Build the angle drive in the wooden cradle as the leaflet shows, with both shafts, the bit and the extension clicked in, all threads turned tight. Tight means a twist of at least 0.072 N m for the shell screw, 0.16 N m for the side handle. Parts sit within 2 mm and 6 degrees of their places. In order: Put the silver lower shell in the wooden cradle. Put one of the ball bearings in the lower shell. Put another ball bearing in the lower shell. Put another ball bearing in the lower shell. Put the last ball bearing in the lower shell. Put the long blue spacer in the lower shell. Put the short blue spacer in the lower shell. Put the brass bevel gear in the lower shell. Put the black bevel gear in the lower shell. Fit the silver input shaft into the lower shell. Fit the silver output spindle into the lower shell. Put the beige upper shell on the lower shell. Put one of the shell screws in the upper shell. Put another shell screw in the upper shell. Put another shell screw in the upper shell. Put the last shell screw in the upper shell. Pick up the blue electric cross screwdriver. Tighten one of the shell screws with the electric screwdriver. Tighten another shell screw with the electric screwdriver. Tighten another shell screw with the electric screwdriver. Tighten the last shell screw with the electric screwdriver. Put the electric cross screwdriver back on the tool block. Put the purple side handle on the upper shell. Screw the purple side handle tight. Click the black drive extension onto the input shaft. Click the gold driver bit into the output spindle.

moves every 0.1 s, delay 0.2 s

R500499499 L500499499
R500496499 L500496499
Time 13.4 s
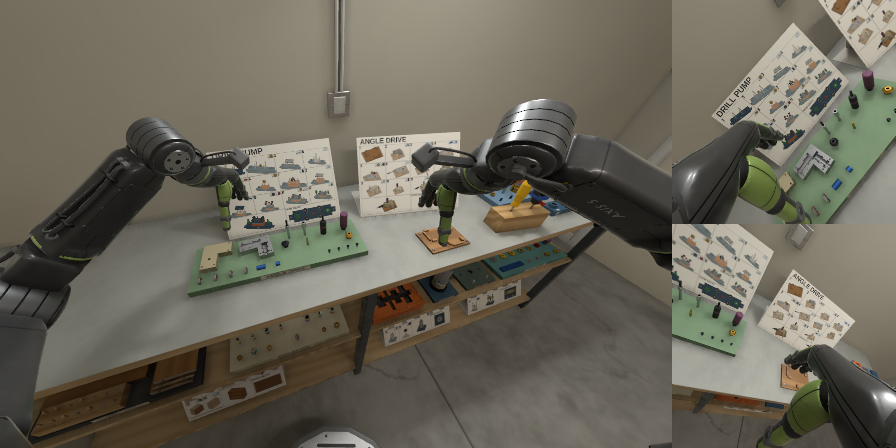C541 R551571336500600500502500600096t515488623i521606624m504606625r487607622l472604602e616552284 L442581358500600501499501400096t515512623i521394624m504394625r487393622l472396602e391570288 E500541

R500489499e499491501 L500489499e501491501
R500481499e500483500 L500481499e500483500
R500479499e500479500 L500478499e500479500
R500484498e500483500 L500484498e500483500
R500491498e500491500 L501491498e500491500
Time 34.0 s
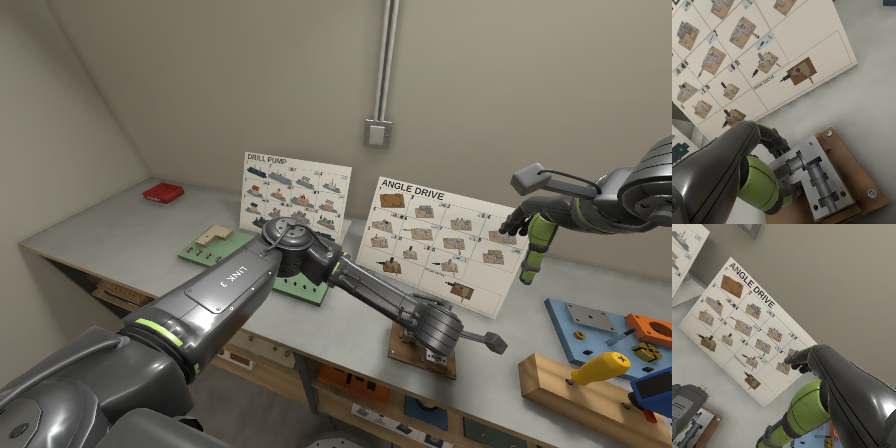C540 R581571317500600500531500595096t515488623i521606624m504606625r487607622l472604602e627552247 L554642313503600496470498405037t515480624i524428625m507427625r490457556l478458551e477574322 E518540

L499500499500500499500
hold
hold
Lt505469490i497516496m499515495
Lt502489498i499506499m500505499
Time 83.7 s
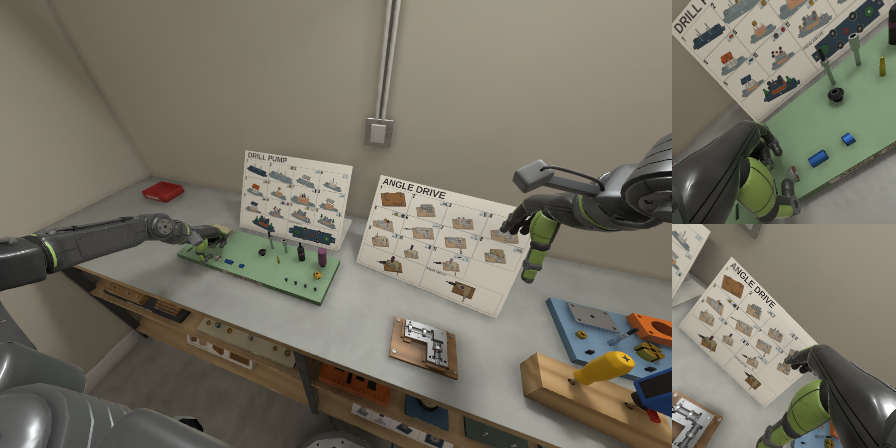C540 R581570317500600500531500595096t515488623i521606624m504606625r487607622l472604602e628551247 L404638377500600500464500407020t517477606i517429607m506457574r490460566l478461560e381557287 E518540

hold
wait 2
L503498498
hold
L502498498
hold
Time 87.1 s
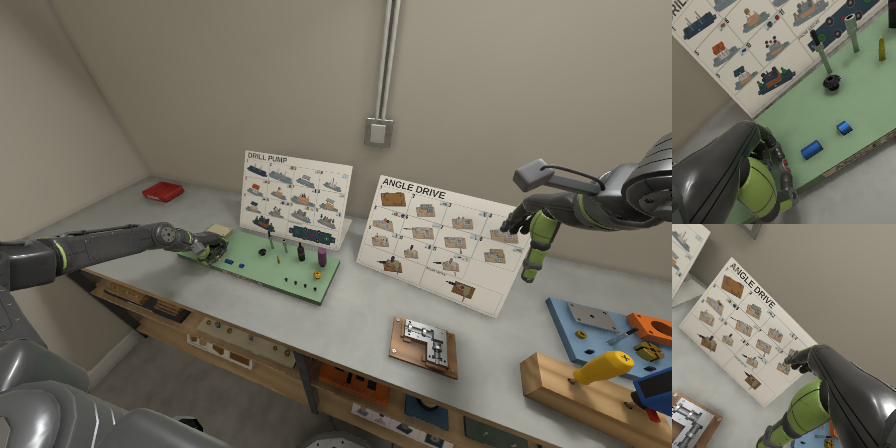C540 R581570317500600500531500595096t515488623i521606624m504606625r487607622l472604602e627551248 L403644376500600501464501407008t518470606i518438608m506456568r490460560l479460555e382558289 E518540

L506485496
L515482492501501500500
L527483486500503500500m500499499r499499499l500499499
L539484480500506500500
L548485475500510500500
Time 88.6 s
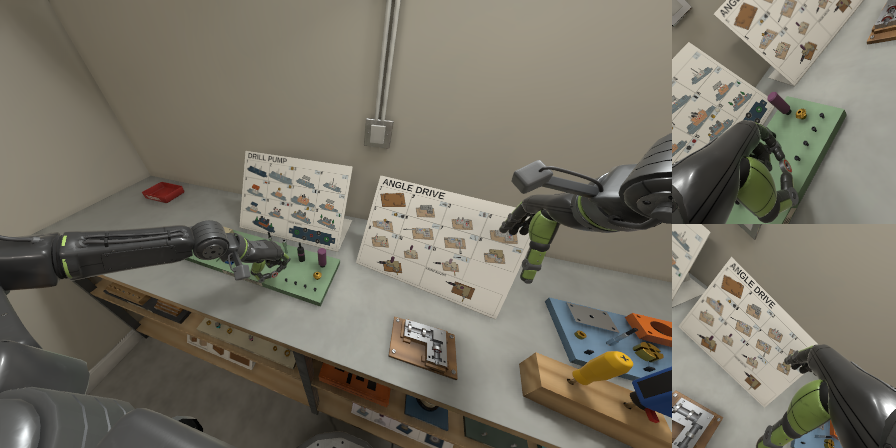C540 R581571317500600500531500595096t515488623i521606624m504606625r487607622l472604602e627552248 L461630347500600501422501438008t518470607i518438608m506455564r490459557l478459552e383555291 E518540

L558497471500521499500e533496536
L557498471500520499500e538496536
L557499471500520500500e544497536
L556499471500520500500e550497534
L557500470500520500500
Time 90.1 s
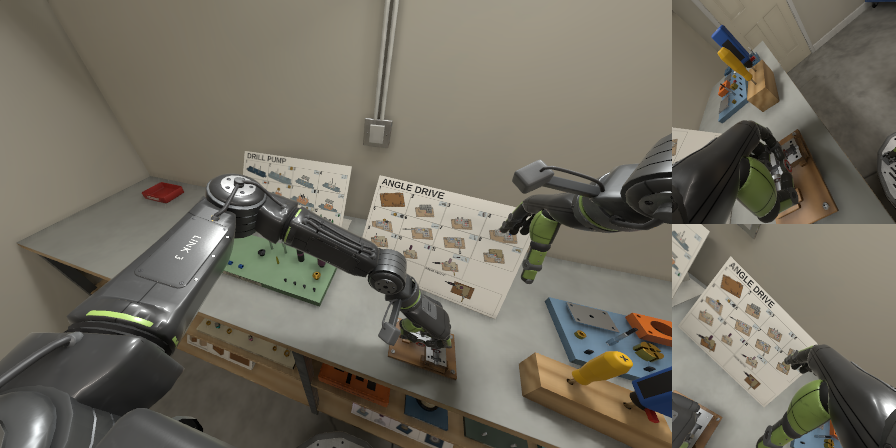C540 R581570316500600500531500595096t515488623i521606624m504606625r487607622l472604602e626551248 L551632302500600500405500531008t518470607i518438608m506455564r490459557l478459552e460556328 E518540

L506508496
L501503499
L499500499
hold
hold
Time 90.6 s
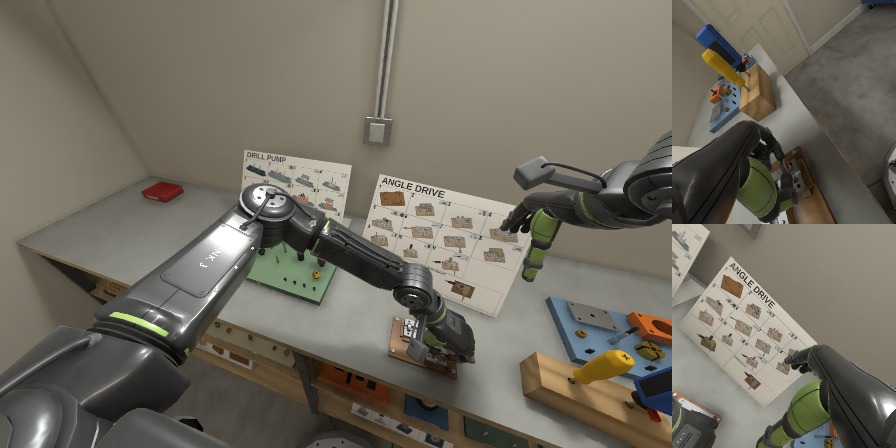C540 R580569317500600500531500595096t515488623i521606624m504606625r487607622l472604602e626551248 L560636297500600500405500533008t518470607i518438608m506455564r490459557l478459552e470559326 E518540

hold
hold
L497499500
L496499500
L497499500
hold
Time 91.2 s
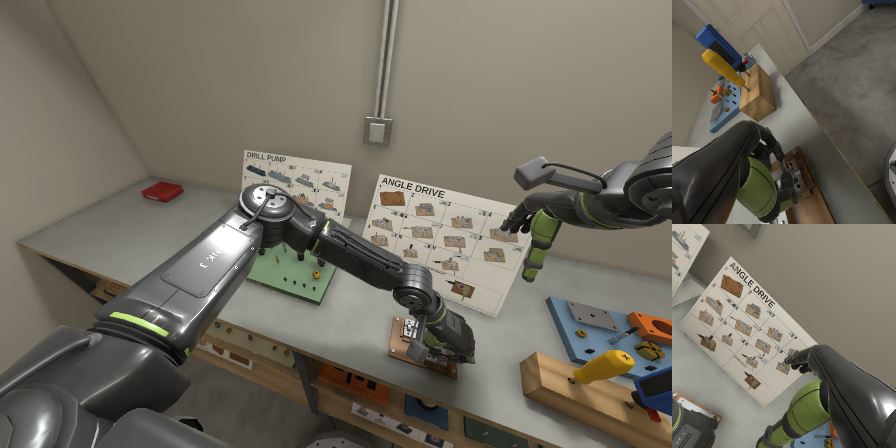C540 R581570316500600500531500595096t515488623i521606624m504606625r487607622l472604602e626551248 L560636297500600500405500533008t518470607i518438608m506455564r490459557l478459552e469559326 E518540

hold
L499502500
L499505501499500501500
L498506501498500501500
L498505501
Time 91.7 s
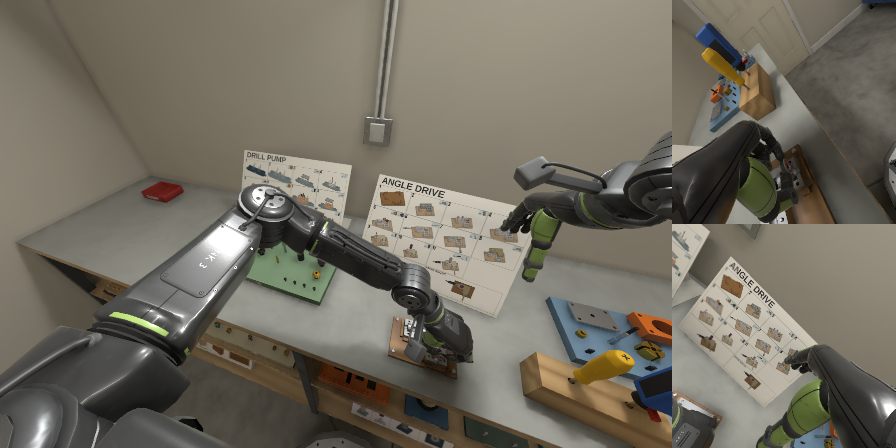C540 R581570316500600500531500595096t515488623i521606624m504606625r487607622l472604602e626551248 L559638298500600500405500532008t518470607i518438608m506455564r490459557l478459552e469560326 E518540

L498504501
L499502501
hold
L499500500
L499501499
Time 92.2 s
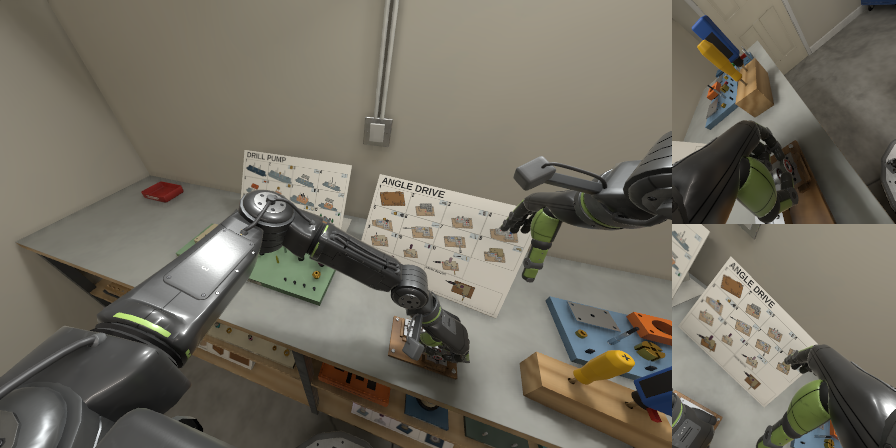C540 R581570316500600500531500595096t515488623i521606624m504606625r487607622l472604602e626551248 L559640299499600498405500532008t518470607i518438608m506455564r490459557l478459552e469563326 E518540

L499502499
L499503499
L498504499t499499499i500504498r500499500
Lt500499500i500501500
Lt500501500i500499500r500501500
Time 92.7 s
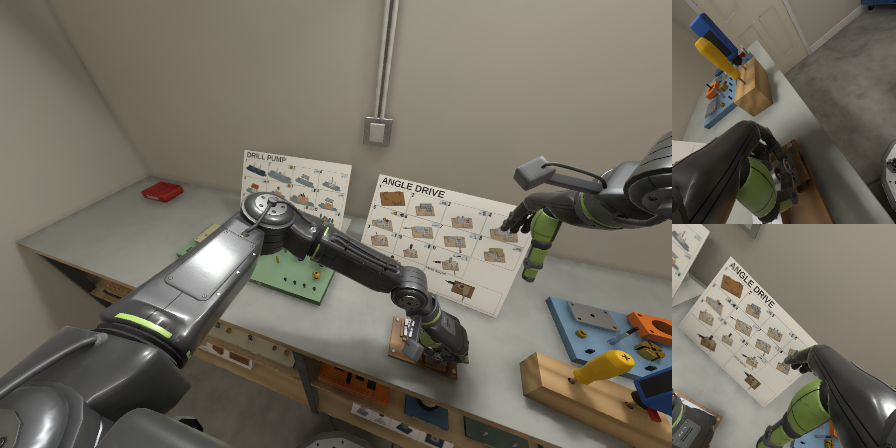C540 R581570316500600500531500595096t515488623i521606624m504606625r487607622l472604602e626551248 L559641299499600498405500533008t518470607i518438608m506455564r490459557l478459552e469563326 E518540

L499499499t500504501i500497500r500501500
Lt500506501i500495500
Lt499505500i499494500m500501504r500500502l500500502
Lm500500506r500499504l500501503
Lt500500499m500500506r500501506l500501503
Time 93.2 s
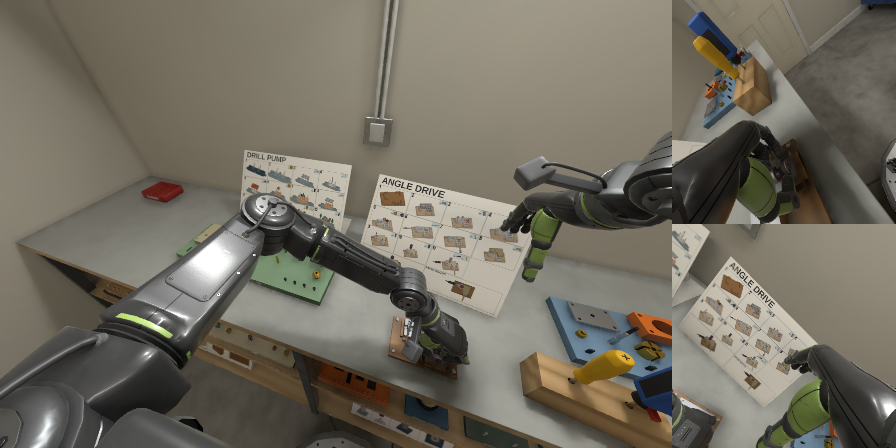C540 R581569316500600500531500595096t515488623i521606624m504606625r487607622l472604602e626551248 L559642298499600498405500533015t518475608i518434608m506456564r490459558l478459552e469564326 E518540

Lm500500506r500500504l501503504
Lr500500502l501502503
Lr500500502l501501504
Lr500500502l500500502
hold
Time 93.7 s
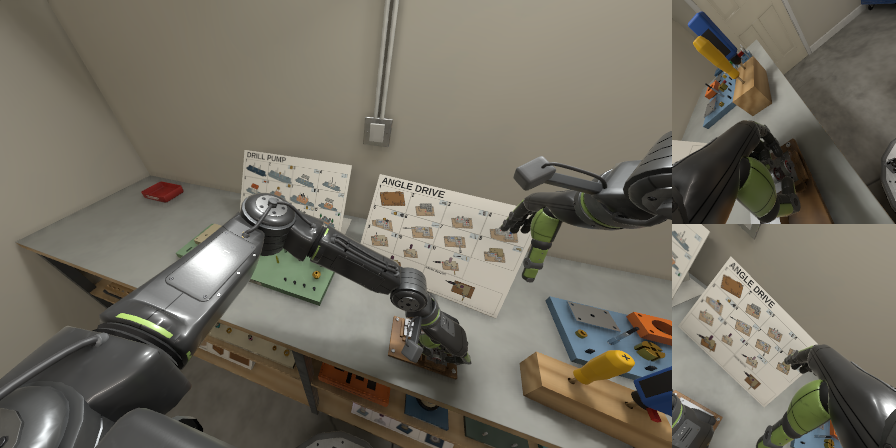C540 R581570316500600500531500595096t515488623i521606624m504606625r487607622l472604602e626551248 L559642298499600498405500533017t517476607i517431608m506456574r490459565l479462559e469564326 E518540

L499498499r500500501
L498493500
L496488501t500498500i500501500
L488485505500499500500t500497499i501503499m500500499r500500499l501499500e490488503
L478486509500498500500t500497500i500503500m500500501r500501500
L465488517500495500500t500498499i500502499m500501500
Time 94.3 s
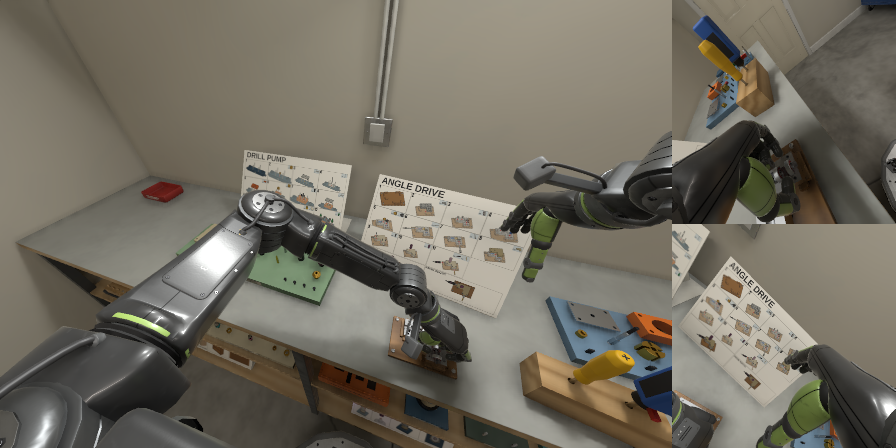C540 R581570316500600500531500595096t515488623i521606624m504606625r487607622l472604602e626551248 L557639299499600498405500532015t517474606i517432608m506456574r490459566l479461559e467562327 E518540

L454493521500491500500t500499500i500501500m500500501r500500501
L446493525500488500500i500502499m500500499r500499500e445488503
L443496526500486500500t500501500i500500501m500500501e442489499
L442497527500483500500
L442497528500482500500m500500501
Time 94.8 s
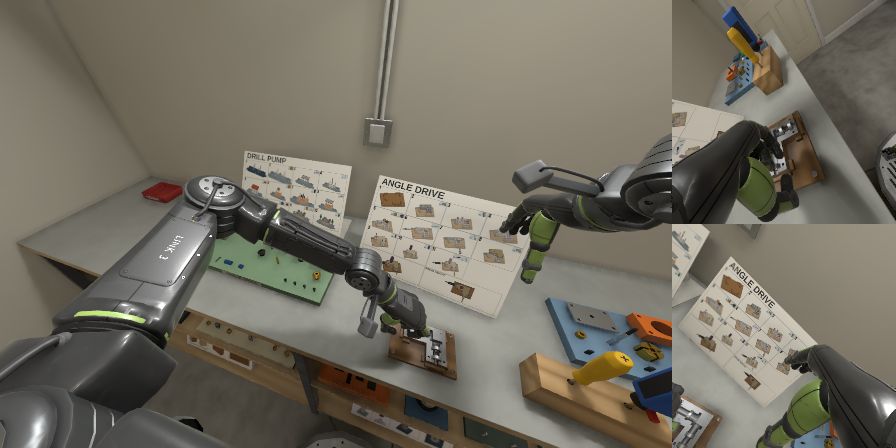C540 R581570316500600500531500595096t515488623i521606624m504606625r487607622l472604602e627551248 L533634311500600499401500515011t517472606i517434607m506457574r490459566l479461559e441555328 E518540

L442499528500481501500t500500501
L441499528500480501500
L442499527500479501500i500500499e447500474
L442499527500478501500e451498470
L443499527501478501500e457498469
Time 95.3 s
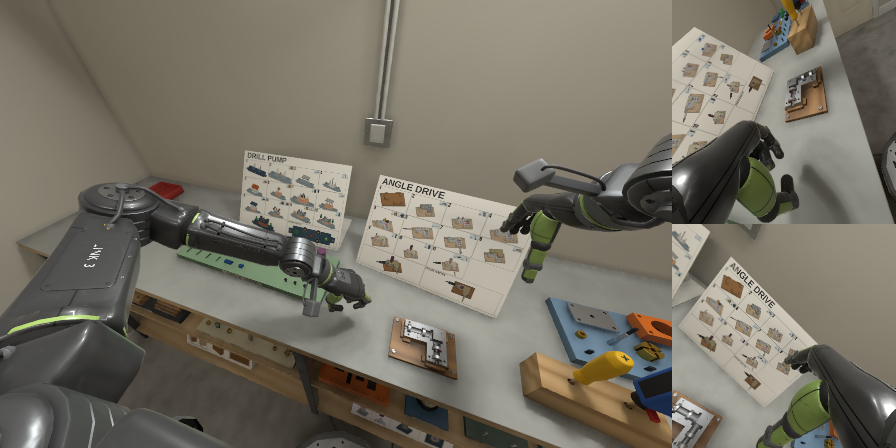C540 R581570316500600500531500595096t515488623i521606624m504606625r487607622l472604602e627551247 L503634327501600499402500478012t517473607i517434608m506457575r490459566l479461559e409555317 E518540

L443499528501478501500
L443498528500477500500
L443498527500478500500
L443499527500478501500
L442499528501479501500
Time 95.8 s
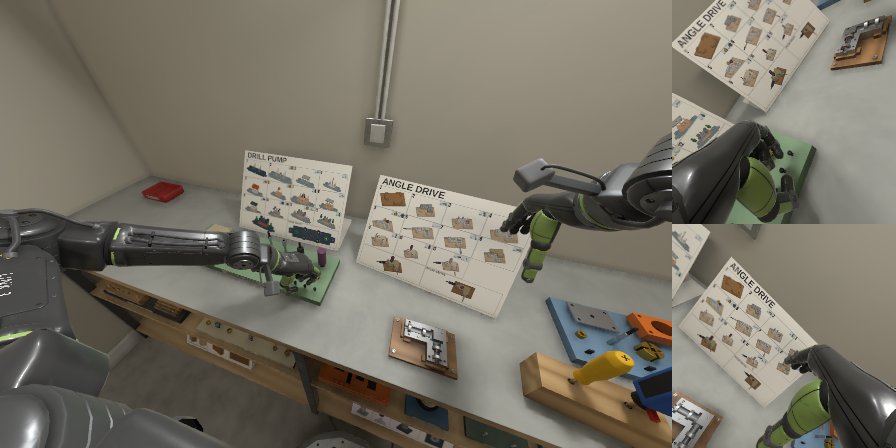C540 R581570317500600500531500595096t515488623i521606624m504606625r487607622l472604602e627551248 L476633341501600499417501444012t517473607i517434607m506457575r490459566l479461559e392555303 E518540

L442498528501480501500
L443498527500481501500
L444498527500482501500
L444499527501484501500
L445501527501486501500
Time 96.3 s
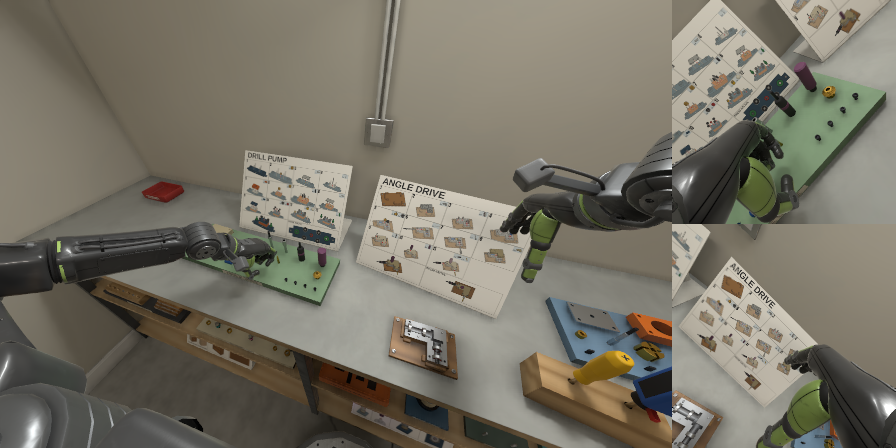C540 R581570317500600500531500595096t515488623i521606624m504606625r487607622l472604602e627551248 L445633357501600499444500417012t517473607i517434607m506457575r490459566l479461559e381557288 E518540

L446503526500487500500
L454504522500491500500
L463507518e502499507
L478509511501499501500e503499509
L488509506r500501500e504499508
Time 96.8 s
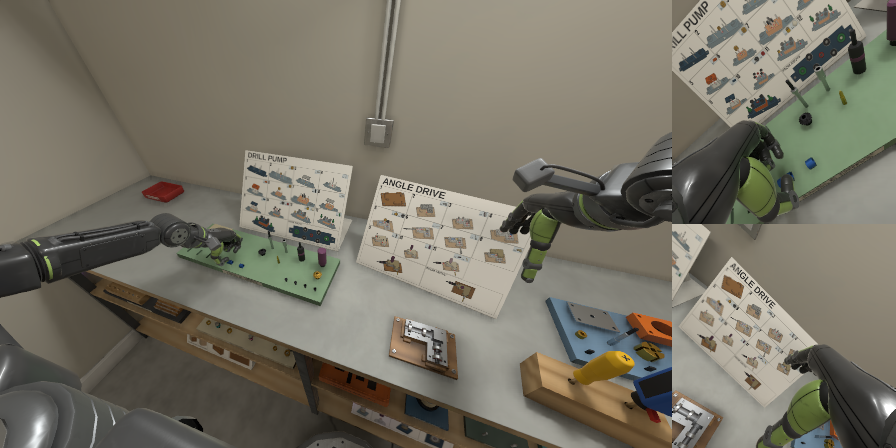C540 R581570317500600500531500595096t515488623i521606624m504606625r487607622l472604602e627551248 L417635371501600500463500407012t517473607i517434607m506457575r490459566l479461559e379557284 E518540

L495505501
hold
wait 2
L501499499
L501501498
L500503496501499501500
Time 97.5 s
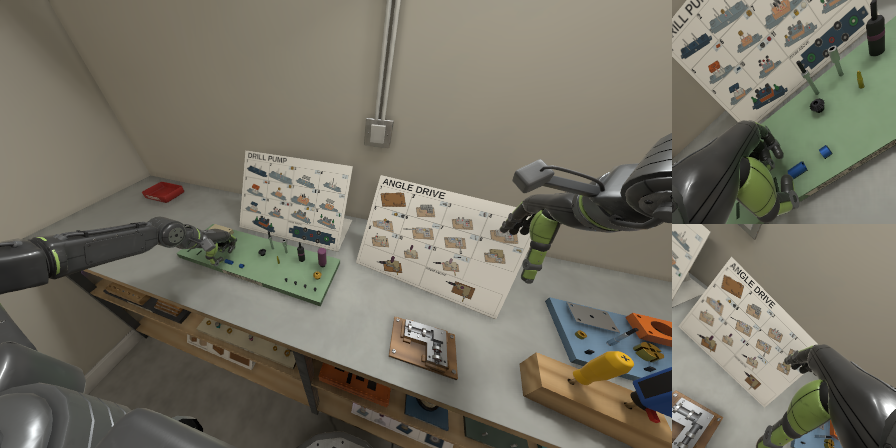C540 R581570317500600500531500595096t515488623i521606624m504606625r487607622l472604602e627551248 L412639374500600500464500407012t517473607i517434607m506457575r490460566l479461559e380557287 E518540

L500506495
L501508496
L501508498501500500500
L501507499
L500505498
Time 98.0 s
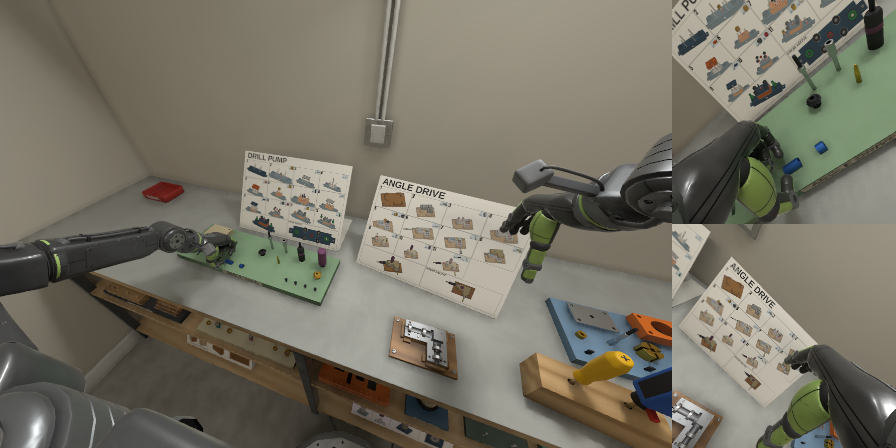C540 R581570317500600500531500595096t515488623i521606624m504606625r487607622l472604602e627551248 L412642372499600501464501407012t517473607i517434607m506457575r490460566l479461559e381557287 E518540

hold
hold
Lt500495500i500505501
hold
L501499499i500505500
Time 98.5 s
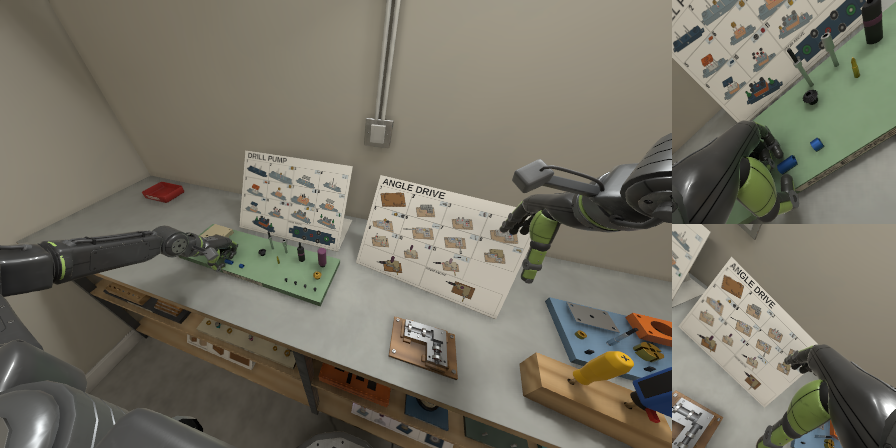C540 R581570317500600500531500595096t515488623i521606624m504606625r487607622l472604602e627551248 L412645372499600502464501407012t517472607i517434607m506457575r490460566l479461559e381558288 E518540

Li501505500
Lt500499500i501505500
Lt500498500i500505500
Lt500497500i499500500
Lt500500499i500501499m500500499
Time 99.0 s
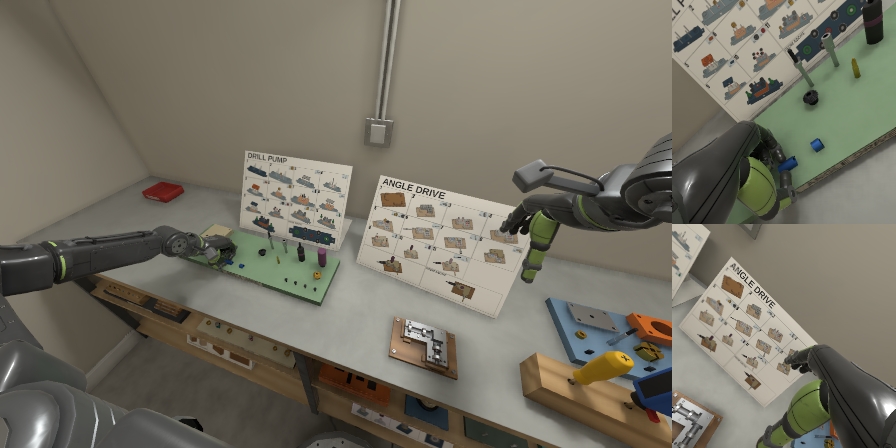C540 R581570317500600500531500595096t515488623i521606624m504606625r487607622l472604602e627551248 L412645372499600502465502406003t517467607i519442608m506457575r490460566l479461559e381558288 E518540

Lt501498498i501504498m500500497r500499498l500500499
Li501505498r500500497l500500497
Lt501497499m500500497r500500497
Lt500497499m500500497r500500497l500500498
Lm500500497r500500497l500500498
Lm500500497r500500497l501499498
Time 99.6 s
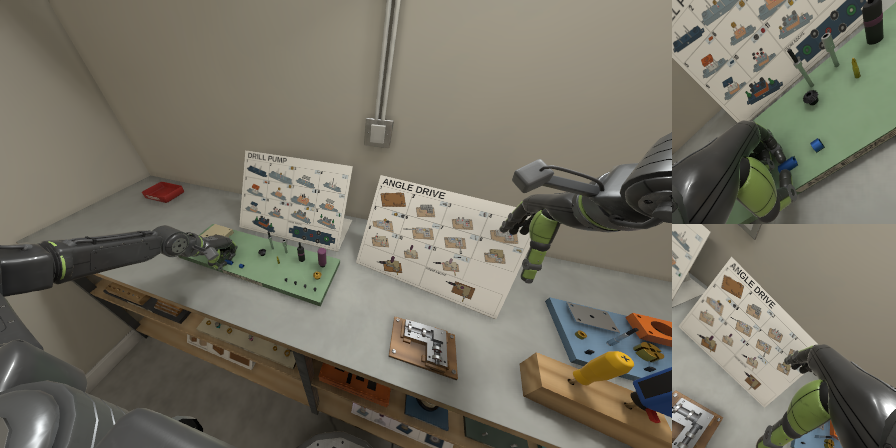C540 R581570317500600500531500595096t515488623i521606624m504606625r487607622l472604602e627551248 L412645372499600502465501407002t518467606i519442608m507457571r490460563l479461556e381558288 E518540

Lm500500497l501499498
L500498498
L501494498m500500497r500499498l500499498
L505488497
L515485494
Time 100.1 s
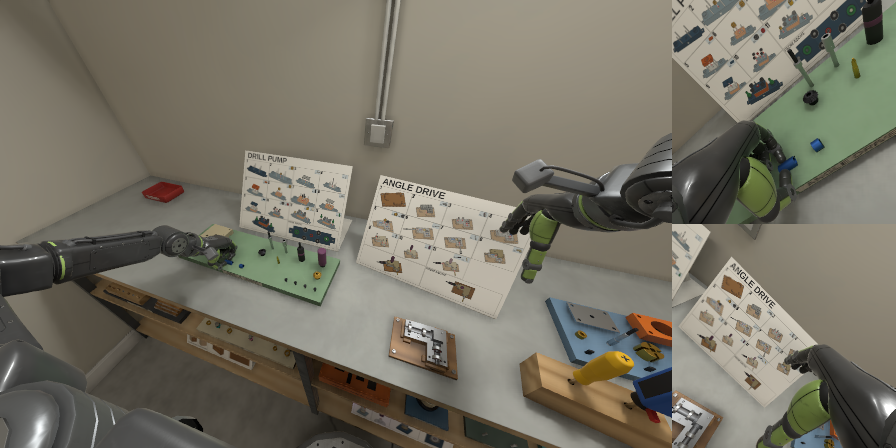C540 R581570317500600500531500595096t515488623i521606624m504606625r487607622l472604602e627551248 L412644372499600501465501406002t518466606i518442608m507457566r490460559l479459553e381558287 E518540

L526485489m500499499r499499499
L539488484
L548490481
L555492478
L559494476
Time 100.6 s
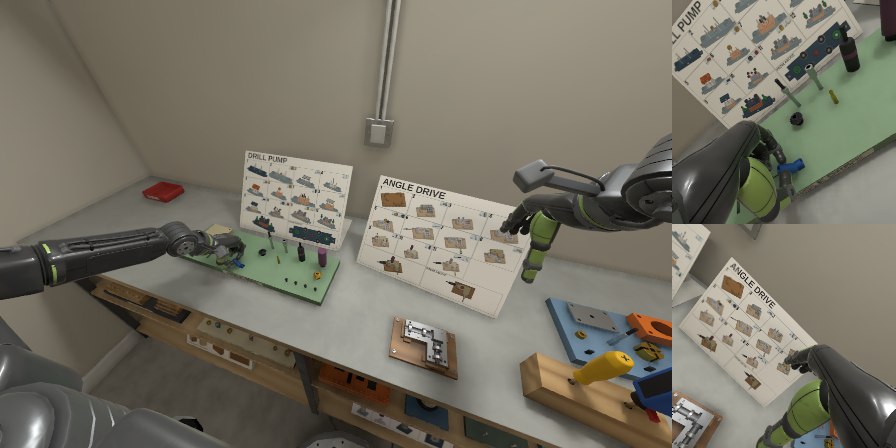C540 R581570317500600500531500595096t515488623i521606624m504606625r487607622l472604602e627551248 L425638367499600502464502407002t517466606i518442608m507456564r490458557l479459552e380557285 E518540

L559495476500499500500e512499522
L558495476e517499527
L559494476e521499531
L558496475
L559495476499499500500
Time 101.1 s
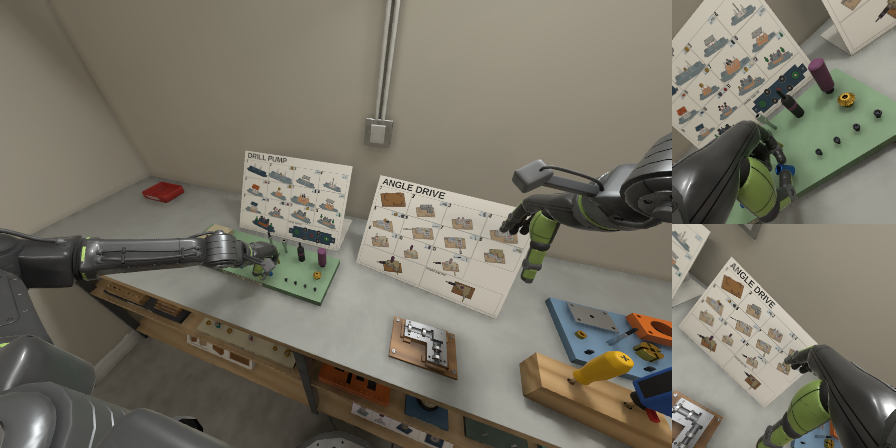C540 R581570317500600500531500595096t515488623i521606624m504606625r487607622l472604602e627551248 L455636355499600502465502406002t517466606i518442608m507456564r490458557l479459552e384557294 E518540

L559496476
L559495475e544505538
L558496475e550505536
L558495476500500499500e553507532
L558496475e558508528
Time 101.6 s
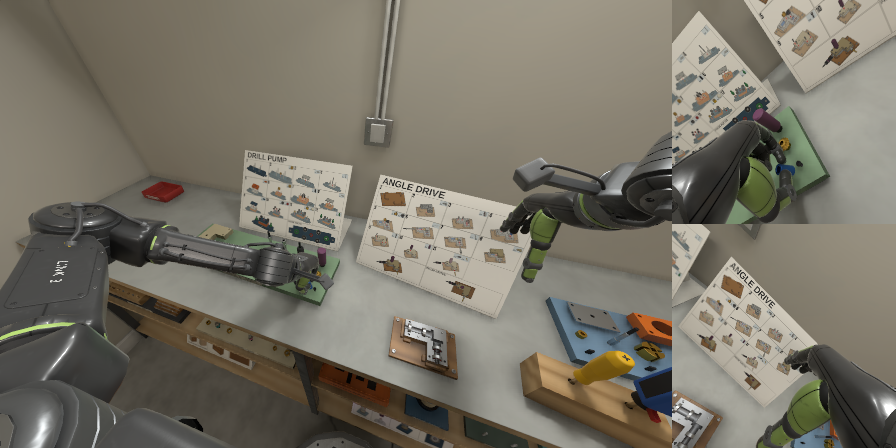C540 R581570317500600500531500595096t515488623i521606624m504606625r487607622l472604602e627551248 L489633340499600501466501406002t517466606i518442608m507456564r490458557l479459552e408559316 E518540

L557496476e562508523
L558495476e566507518
L557496475499499500500e565507512
L558497475e566508506
L557498476e564509500
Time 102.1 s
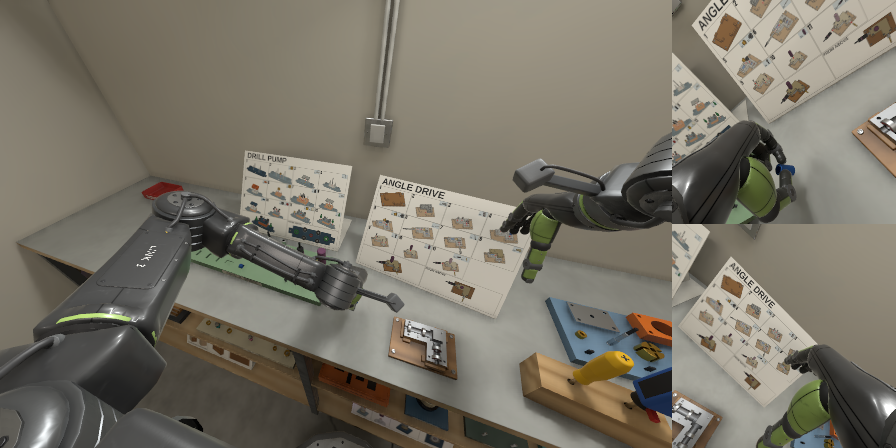C540 R581570316500600500531500595096t515488623i521606624m504606625r487607622l472604602e627551248 L520632327500600500467500406002t517466606i518442608m507456564r490458557l479459552e441564328 E518540

L553500477e560510494
L545504480e550510491
L536507484e539510490
L522509490e525509492
L511509494
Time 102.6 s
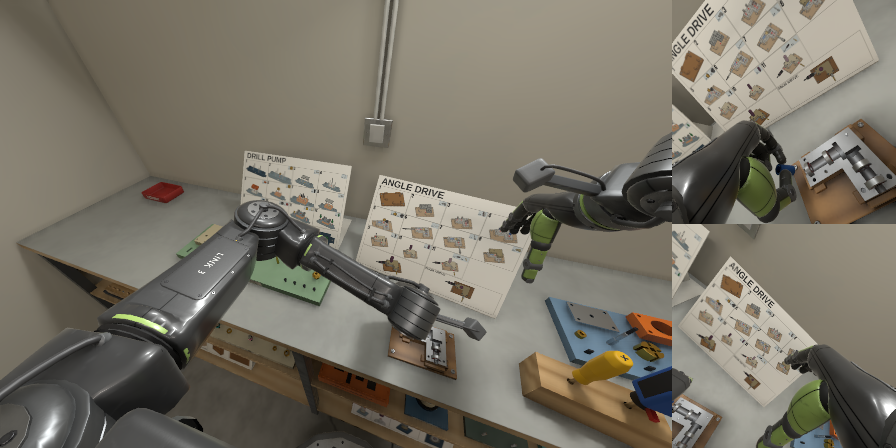C540 R581570316500600500532500595096t515488623i521606624m504606625r487607622l472604602e626551248 L547633316499600500467499406002t517466606i518442608m507456564r490458557l479459552e470569325 E518540

L503505498
hold
hold
hold
L499495500
L500490502
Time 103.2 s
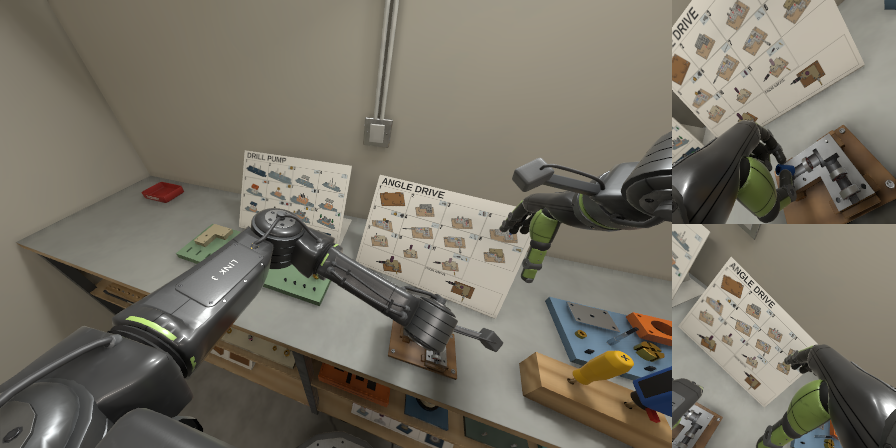C540 R581570317500600500531500595096t515488623i521606624m504606625r487607622l472604602e626551248 L550636315500600500467500406002t517466606i518442608m507456564r490458557l479459552e473570324 E518540

L505491507
L509495512
L511497515
L511498516
L511499516
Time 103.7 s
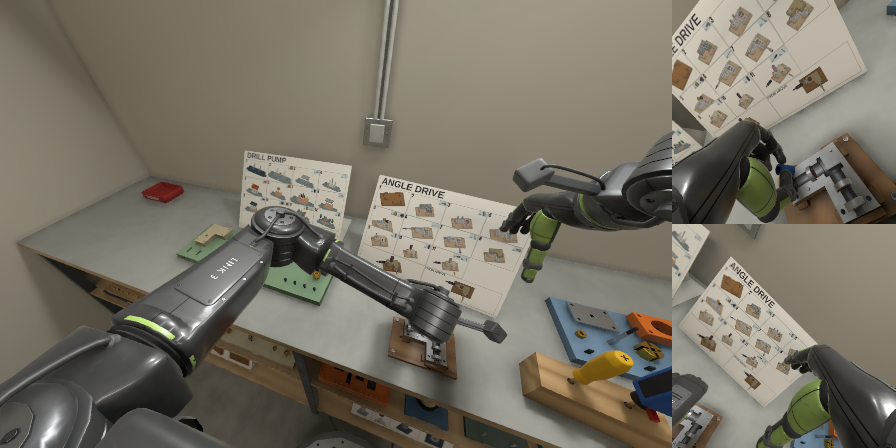C540 R581570317500600500531500595096t515488623i521606624m504606625r487607622l472604602e626551248 L552633318500600500467500406002t517466606i518442608m507456564r490458557l479459552e474569324 E518540

L511500515e507497498
L510503514
L509505512
L508508510
L507509509
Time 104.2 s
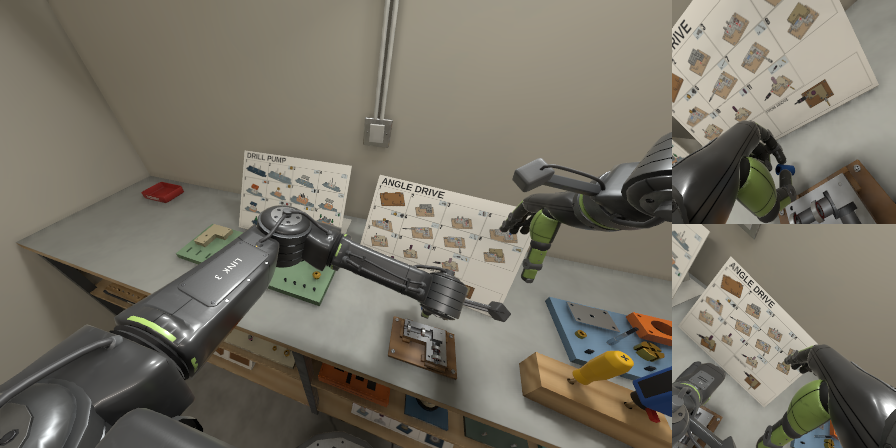C540 R581570316500600500531500595096t515488623i521606624m504606625r487607622l472604602e626551248 L559634327500600500467500406002t517466606i518442608m507456564r490458557l479459552e477568322 E518540

L506511507e505513495
L505512506e503519494
L503512505e502519494
L501511504e501515495
L499509502e499513496
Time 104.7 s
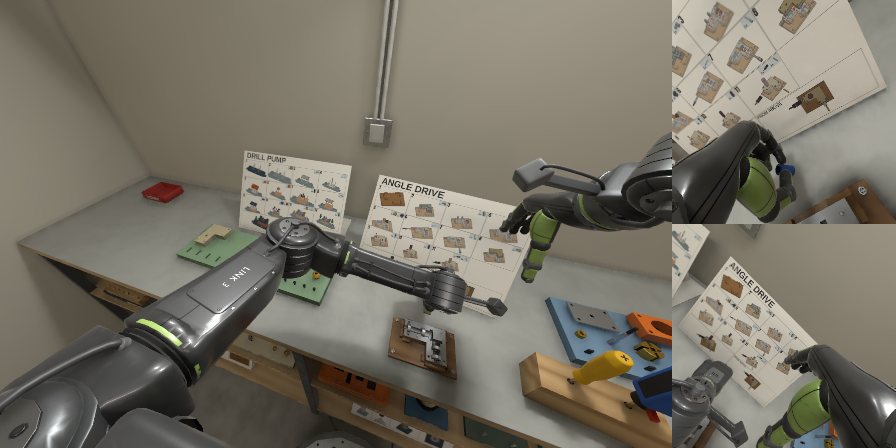C540 R580570316500600500531500595096t515488623i521606624m504606625r487607622l472604602e626551248 L563640331499600500467500406002t517466606i518442608m507456564r490458557l479459552e480574320 E518540

L497508500e498512497
L494505501e496508499
L492503502i501505497r500499500
L491501502
L491501502
